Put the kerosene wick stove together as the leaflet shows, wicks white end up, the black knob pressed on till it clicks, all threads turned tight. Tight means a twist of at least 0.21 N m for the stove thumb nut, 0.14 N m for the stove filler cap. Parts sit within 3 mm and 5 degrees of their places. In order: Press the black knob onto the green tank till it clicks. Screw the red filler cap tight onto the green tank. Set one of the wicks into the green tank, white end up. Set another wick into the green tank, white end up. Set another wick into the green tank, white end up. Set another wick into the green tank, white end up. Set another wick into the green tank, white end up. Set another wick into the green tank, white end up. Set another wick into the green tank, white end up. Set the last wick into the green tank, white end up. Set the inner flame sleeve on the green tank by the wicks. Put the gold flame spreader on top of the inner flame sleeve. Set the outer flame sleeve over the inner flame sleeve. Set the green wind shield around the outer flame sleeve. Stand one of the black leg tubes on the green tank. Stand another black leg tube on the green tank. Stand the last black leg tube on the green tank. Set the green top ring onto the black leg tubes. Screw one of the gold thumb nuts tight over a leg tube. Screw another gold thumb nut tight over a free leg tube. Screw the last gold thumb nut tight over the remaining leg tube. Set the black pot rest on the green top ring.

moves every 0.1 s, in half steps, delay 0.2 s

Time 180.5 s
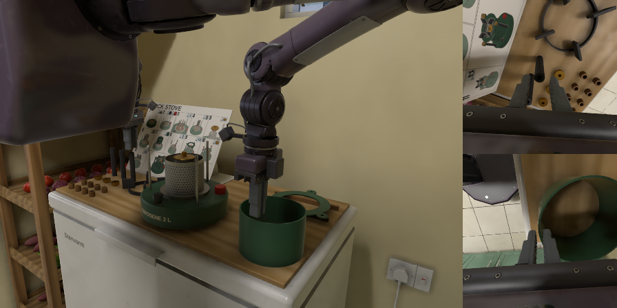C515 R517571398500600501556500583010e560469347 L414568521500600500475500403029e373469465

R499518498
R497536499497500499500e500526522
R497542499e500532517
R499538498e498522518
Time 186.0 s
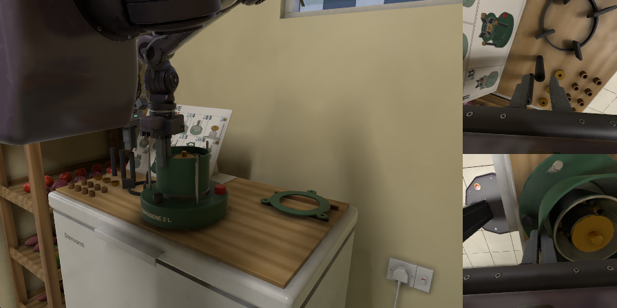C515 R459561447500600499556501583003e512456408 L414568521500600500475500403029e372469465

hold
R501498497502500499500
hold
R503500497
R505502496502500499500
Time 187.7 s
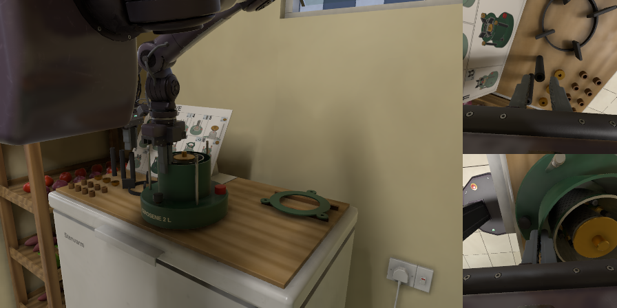C515 R460565447500600500556499583003e512458409 L414568521500600500475500403029e373469465

hold
R502498495
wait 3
L500512496
L500526496502498499500
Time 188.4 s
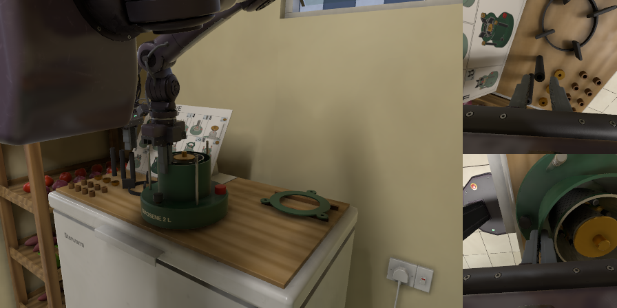C515 R460565447500600500556499583003e513458409 L414568521500600500475500403029e373469465

L501532497
L500530496500500500500
L500526496
L500522496
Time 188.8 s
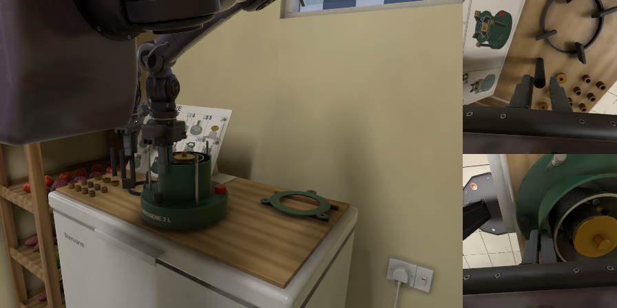C515 R460565447500600500556500583003e513458409 L414574521500600500476500403029e373472466

L501512497
hold
hold
hold
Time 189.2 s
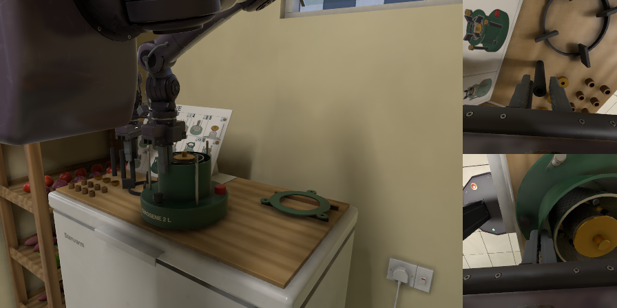C515 R460565447500600500556500583003e512458409 L414579521500600500476500403029e375475466

hold
hold
L499496496
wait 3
R501498497500500500510 L500498496500500500481
R501498497500500500507
hold
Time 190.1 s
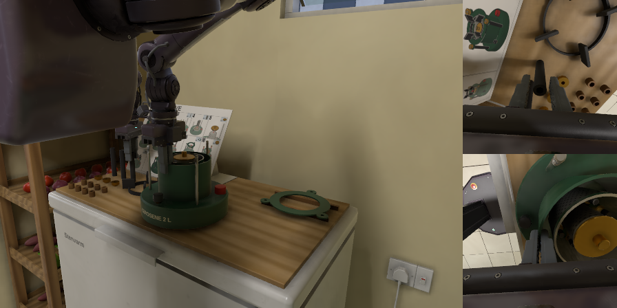C515 R460565447500600500556500583003e512458409 L414578521500600500476500403029e374475466

hold
hold
hold
hold
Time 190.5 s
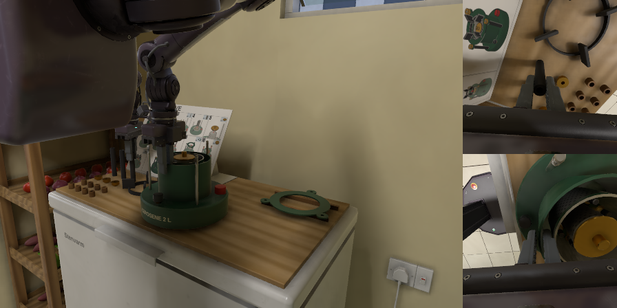C515 R460565447500600500556500583010e512458409 L414578521500600500476500403016e374475466

L501498497500500500504
L501496497
R501492497 L500492496
R500474496 L500472496
R502454495 L502452495
R507448497502502499500 L509440484
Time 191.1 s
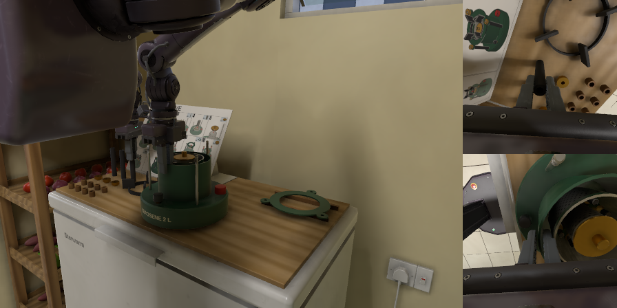C515 R460565447500600500556500583010e512458408 L414578521500600500476500403016e374475466

R516452498502506499500 L519436471
R544468502501516502500 L535434454
R575482509501526504500e549492472 L549434440e498466494
R593496512501532504500e556500467 L559438431e503468497
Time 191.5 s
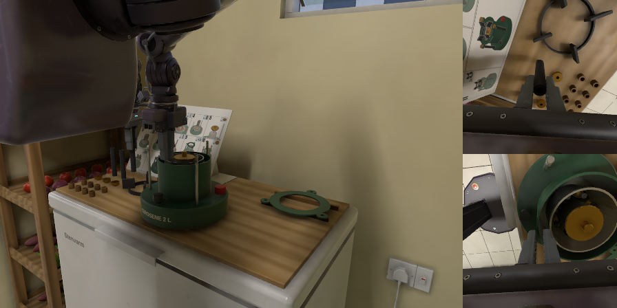C515 R461556447501600501557499582010e515453406 L415568520500600500476500403016e371469465

R600504512503536503500e556508467 L561442426e507474497
R602512513503536503500e553514466 L558446425e516468496
R600516514503536503500e548518468 L558448425e526458494
R600518512504536500500 L558450423e534452493
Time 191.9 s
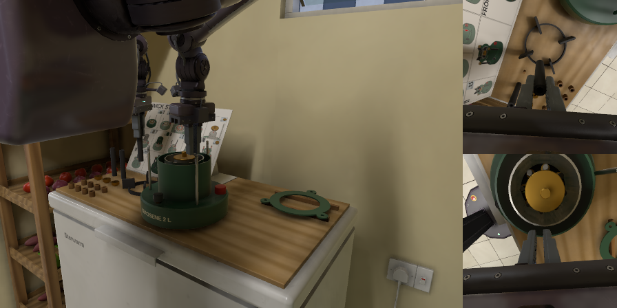C515 R478553450499600502573499569010e528452398 L426554507500600500476500403016e369462463

R600520512504536500500 L560454422e536460494
R602524513505536502500 L561454422e540462493
R603526515505536502500 L562456424e548460490
R602528513504536500500 L562458424e552456486
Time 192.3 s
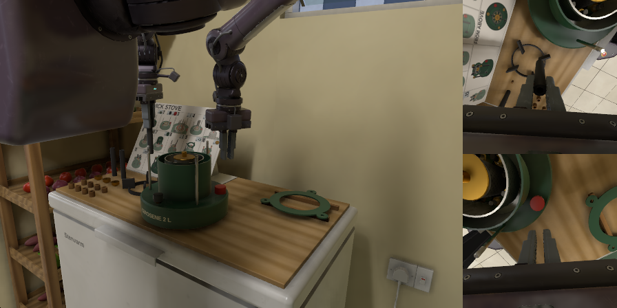C515 R500557453498600505589499546010e538456391 L439543491500600500476500403016e374452462

R600528514504536500500 L561460422e554458483
R598528515504536500500 L561460422e554468485
R598530513504536500500 L563462421e559468481
R596534514504536500500 L563466419e561466476
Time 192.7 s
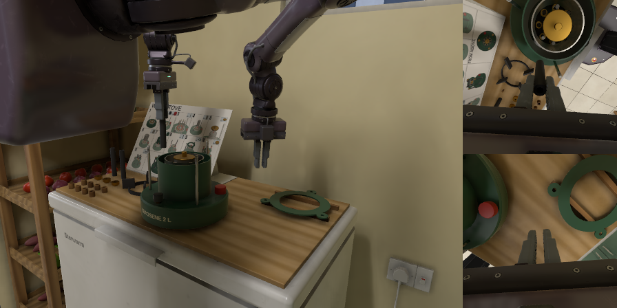C515 R526564457499600509599500516010e544461385 L455533472500600500476500403016e384442458

R596536514506534498500 L563468419e563476475
R596538514506534498500 L563474419e565488479
R594540514504534499500e490560519 L561480422e565494479
R589546514504532499500 L549496435
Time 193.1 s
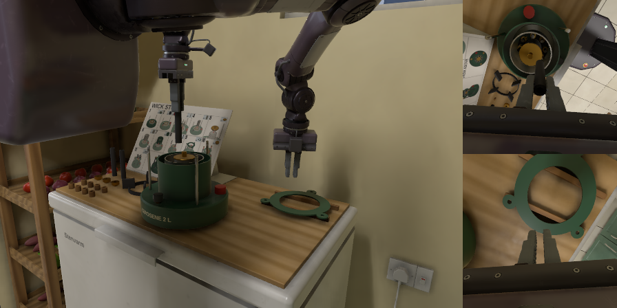C515 R548572461501599512599500489010e546468385 L469526454500600500476500403016e396435453

R580552511504530499500 L536510451
R554546511504522499500 L519524473
R526536507503512497500 L503530490
R507518501 L495520498
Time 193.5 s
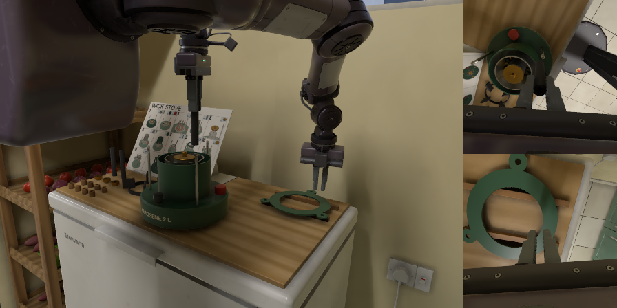C515 R569582464505599514593501465010e543481389 L481524440500600500476500403016e409435450

hold
hold
hold
R497498497 L497498499
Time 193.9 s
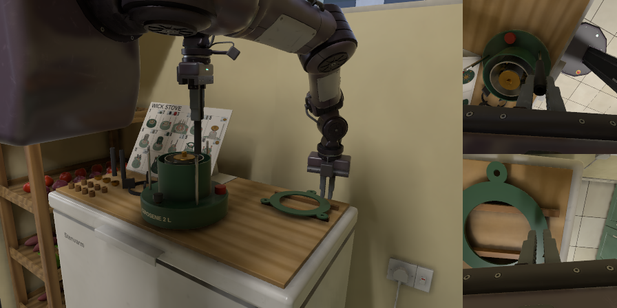C515 R573588465507599515591500460010e540486391 L482529439500600500476500403016e410437450

hold
L494500502
L493500503
hold
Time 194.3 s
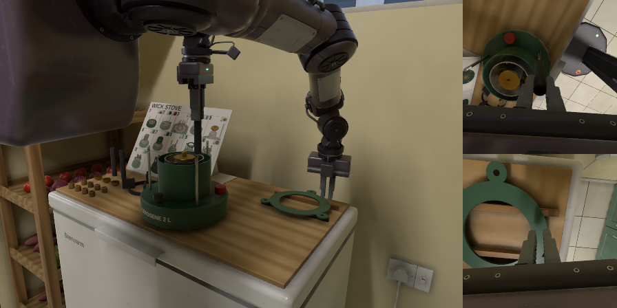C515 R573588465507599515591500460010e540486392 L482529439500600500476500403016e411437450

L496498500
hold
hold
L495500498
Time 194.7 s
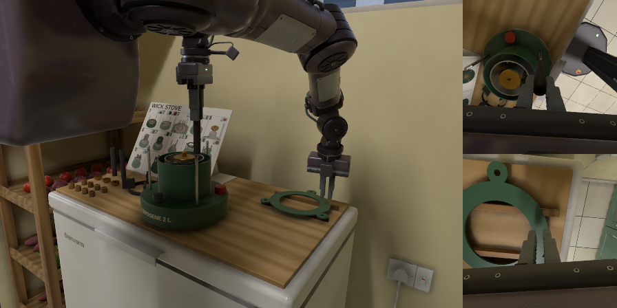C515 R573588465507599515592500460010e540486392 L481529439500600500476500403016e410437451

L495502498
L495502498
L495504498
L497504497
L497506497
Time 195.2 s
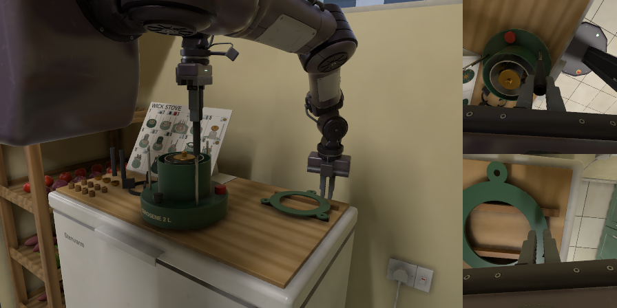C515 R573588465507599515592500460010e540486392 L481530439500600500476500403016e410438451

L497508497
L497508499
L496506500
hold
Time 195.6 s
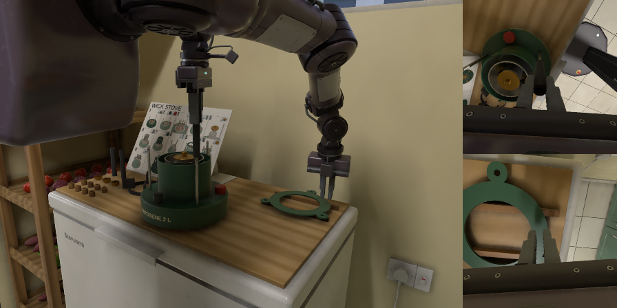C515 R573588465507599515592500460010e540486392 L481531439500600500476500403016e410439451

hold
hold
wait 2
L499498496
hold
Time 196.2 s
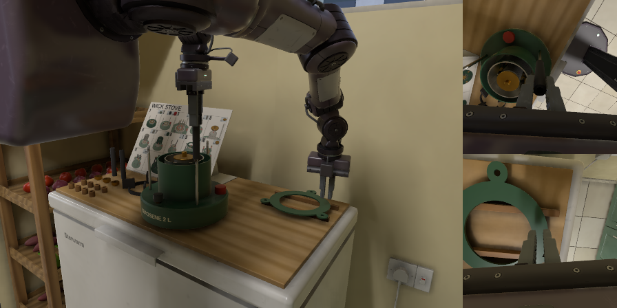C515 R573588465507599515592500460010e540486392 L481532439500600500476500403016e410439452

L497498497
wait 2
L497520499500502500500
L497544499
L497562499e518528508
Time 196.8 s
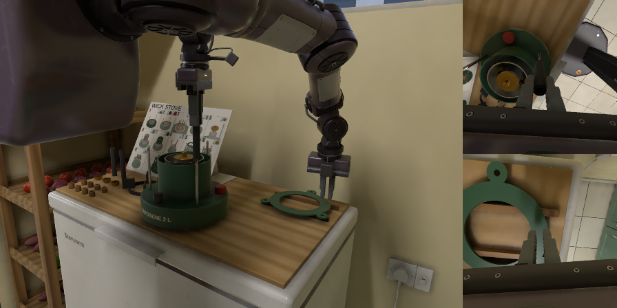C515 R573588465507599515592500460010e540486392 L481532439500600500476500403016e411439452

L496572500
L495574498
L497572497
L497566499
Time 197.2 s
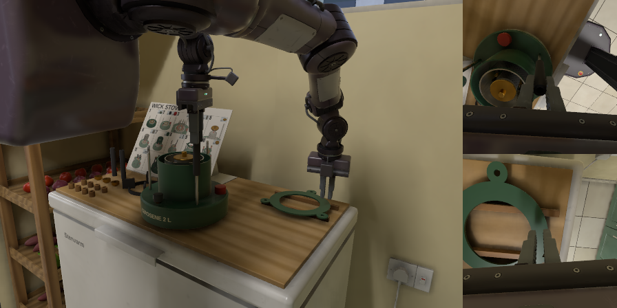C515 R573588465507599515592500460010e540486392 L481545439500600500475500403016e414445453

L497556499
L497540499e515522500
L497522499
L497508497
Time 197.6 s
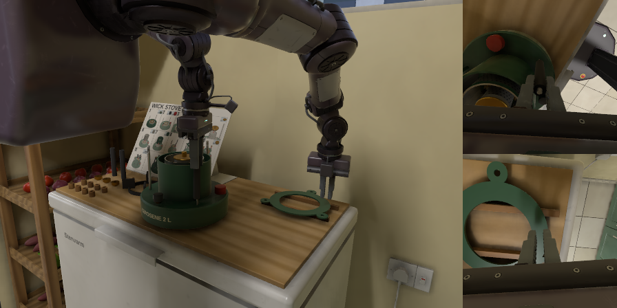C515 R573588465507599515592500460010e540486391 L481560439500600500475500403016e418454455

hold
hold
R496498495500502500533 L497500499500500500511
hold
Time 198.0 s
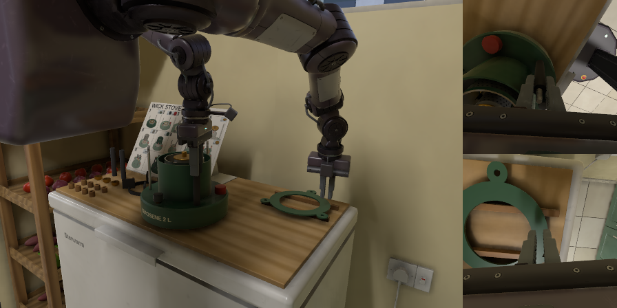C515 R573588465507599515592500460010e540486392 L481563439500600500475500403016e419455455

R499498496500500500500
hold
hold
hold
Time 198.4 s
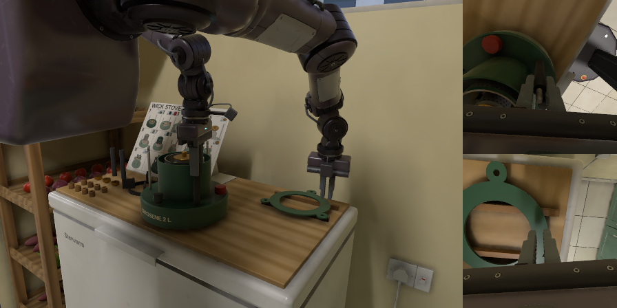C515 R573588465507599515591500459012e540486392 L481563439500600500475500403016e419455455

L497498499
L497492499
L496472500
L495452498
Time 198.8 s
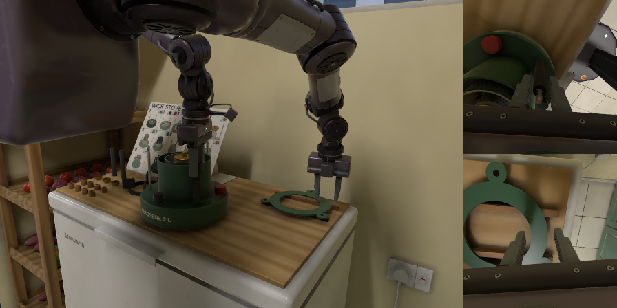C515 R573588465507599515591500459043e540486392 L481564439500600500475500403027e419455455

L495436498
L496428500
L485438512e476464494
L471456529
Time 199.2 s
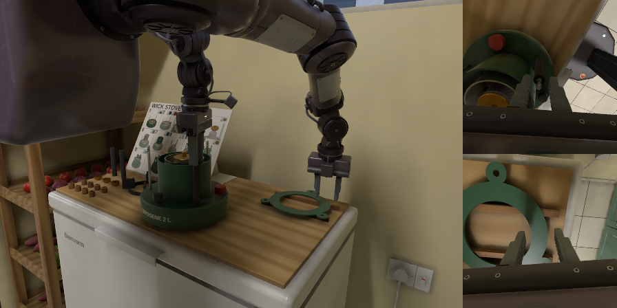C515 R573588465507599515591500459043e540486392 L481554439500600500475500403027e416450455

L450472552
R495496498 L434482572
L427492581e431492515
L426498579e435494511
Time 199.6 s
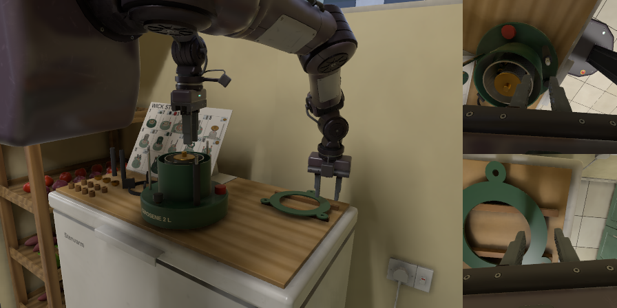C515 R573588465507599515591500459043e540486392 L475544445500600500475500403027e407444456

L426502579e439500509
L426504579
L429508580
L429510580e449526512
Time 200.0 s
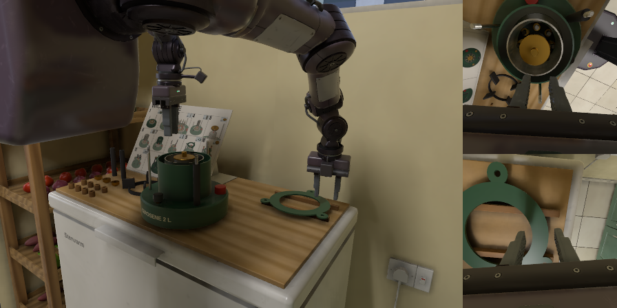C515 R573588465507599515591500459043e540486392 L459543463500600500475500403027e391442458

L428512578
L428514578e458530508
L428514578e462534508
L427518576e473530507
